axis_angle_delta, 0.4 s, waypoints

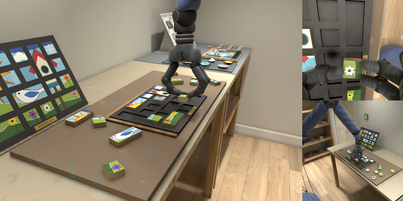R 403 -725 869, -5 16 -99, -84 53 13, 29, tips 0 -27 159, 15 25 160, -15 25 160. Base. Camera 594 104 1190, -8 -92 -38, -100 8 3

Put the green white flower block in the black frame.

position: -0.9 0.1 -0.2; rotation: 0.16 -0.08 0.98 4.1; gripper: 1.4; thumb: 0.0 0.5 -0.2; index: 0.0 -0.4 -0.1; middle: 0.0 -0.5 -0.2
base: 0.0 0.0 0.0
